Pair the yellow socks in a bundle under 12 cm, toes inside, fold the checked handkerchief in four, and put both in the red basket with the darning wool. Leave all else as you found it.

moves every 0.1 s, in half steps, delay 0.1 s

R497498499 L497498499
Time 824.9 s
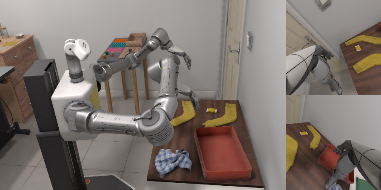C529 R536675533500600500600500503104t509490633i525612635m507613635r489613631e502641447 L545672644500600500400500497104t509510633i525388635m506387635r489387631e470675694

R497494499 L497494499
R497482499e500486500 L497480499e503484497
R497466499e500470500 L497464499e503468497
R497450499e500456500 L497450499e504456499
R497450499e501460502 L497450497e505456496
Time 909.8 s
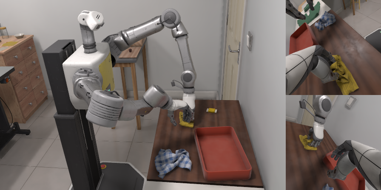C529 R532690527512599507589486544043t514521634i525581635m506580635r489581631e462614439 L547719579502595530508469595029t515472634i525428635m507427635r489427631e533594636

L498500501
hold
L498490501498500501500
L499472503492500501500
R501500508499496498500t500503500i500498500m500497500r500496500 L499454515483498500500t500502499i500497500m500496499r500497500
R504506518499490498500t500503500i500499500m500499500 L503438537475492501500t499506499i500493500m500493499r500493500
R510514533500482500500t501514498i500493499m500496499 L506438564472486499500t499507500i500492500m500493500r500493500
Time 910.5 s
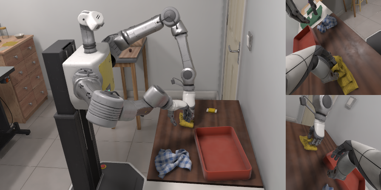C529 R533690527512599507588486545043t514521634i525580635m506580635r489580631e462614440 L547715579502597525507475596030t515472634i525427635m507427636r489426631e533592643

R515522548500472500500t500501500i500499500m500498500 L510452592476476498500i500495500
R518526555500464500500t500503500i500498500m500498500 L512466610480470497500m500498500
R520528556501460497500t499495501i500501501 L514470616482468498500
R521528558501460497500 L513470617482468498500
R519528559502460499500 L512470615482468498500
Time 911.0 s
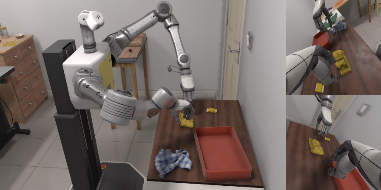C529 R537696538511599510574486566033t515527634i525577635m506576635r489577631e473617444 L550703600502600505487495599044t514479634i525420635m507420635r489419631e523593682

R519528559502460499500 L511472613482468496500
R521528558502462499500 L510472611482468496500
R521530558502462499500 L509476597484474497500
R520528556502460499500 L506482570489482500500
R520528556501460497500 L503490537496490499500
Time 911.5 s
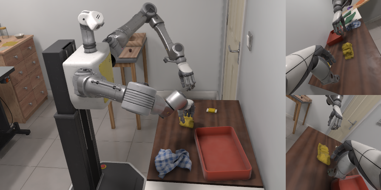C529 R542704554507599514547484587036t514525634i525577636m506576635r489577631e491616457 L553696628505599490461512591044t514479634i525420635m507419635r489419631e500600714

R522528554501462497500 L500496513
R517526547502466499500 L498498501500498500500
R512518534502476499500
R506508521502486499500
R501502508 L497496497
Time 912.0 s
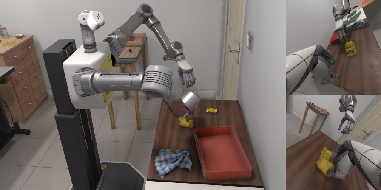C529 R547711567503599517518483597036t514525634i525577636m506576635r489577631e506611476 L554695633506599487456514589044t514479634i525420635m507419635r489419631e495602718

hold
R497500497500500500500
hold
hold
R496502499504502499500t500499500i500501500m500501500r500501500
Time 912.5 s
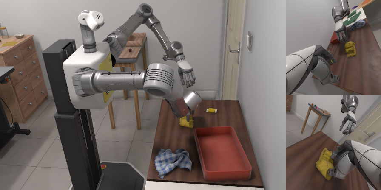C529 R548711568502598517515483597036t514525634i525577636m506576635r489577631e507611478 L554695633506599487456514589044t514479634i525420635m507419635r489419631e495602718

R495504498512504498500
R492510495521508494500
R490516491528512494500
R490520489528512494500
R492522490524512496500
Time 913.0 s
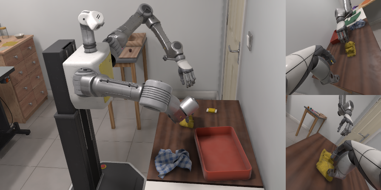C529 R547713568506596529519470594037t514524634i525578636m506577635r489578631e502626467 L554695633506599487456514589044t514479634i525420635m507419635r489419631e495602718

R494526496516508496500
R497532497
R498530501
R498526501t500501500i500498500m500499500r500498500
R498514501t501505500i500495500m500495500r500495500
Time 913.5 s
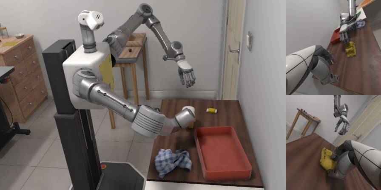C529 R546720567510591539523460588037t514524634i525578636m506577635r489578631e495644460 L554695633506599487456514589044t514479634i525420635m507419635r489419631e495602718

R498506501i500495500r500495500
Ri500494500m500495500r500495500
R499502503t500502501i500494500m500495500r500495500
R499502503t500502501i500494500m500495500r500495500
R499504504t500502501i500494500m500495500r500495500
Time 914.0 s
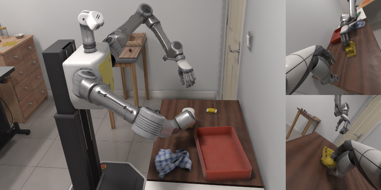C529 R546722567510591539523460588024t515530634i525570636m506571635r489571631e495646460 L554695633506599487456514589044t514479634i525420635m507419635r489419631e495602718

R499504504t501504500i500494500m500495500r500495500
R500504506t501504500i500494500m500495500r500495500
R500504506t501504500i500493500m500495500r500495500
R500504506t501503500i500493499m500495500r500495500
R500504506t501504500i500492499m500495500r500494500
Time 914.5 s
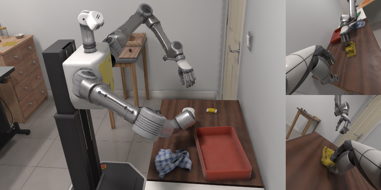C529 R547723569510591539523460588010t516537634i525562636m506564636r489563632e496647461 L554695633506599487456514589044t514479634i525420635m507419635r489419631e495602718

R500506506i500492499m500494499r500494500
R500506506t500499500m500494499r500494500
Rt500499500i499497499m500494500r500494500
R499508504m500494500
Rt500501500m500493499r500497499
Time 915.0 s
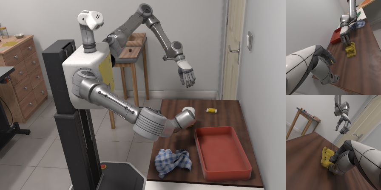C529 R547722570510591539523459588005t516536635i526556636m506558636r489554632e497648462 L554695633506599487456514589044t514479634i525420635m507419635r489419631e495602718

R499512503t501507499i499495499m500497498
R499512504t502516496i498491497m500495497
Rt503525491i497486494m500493495
Rt503526490i496484493m499491495
Rt503525491
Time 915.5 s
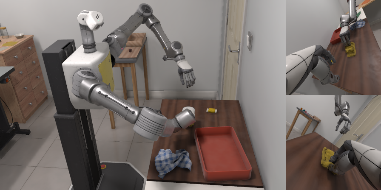C529 R547722571510591539523460588003t516537635i526555636m507557636r489552631e497648462 L554695633506599487456514589044t514479634i525420635m507419635r489419631e495602718

Rt503524491m499491496
R499502503496498501500t503524491
R500492506490496502500t503524491
R501476515482494504500t503524491
R501462521475492507500t503524491
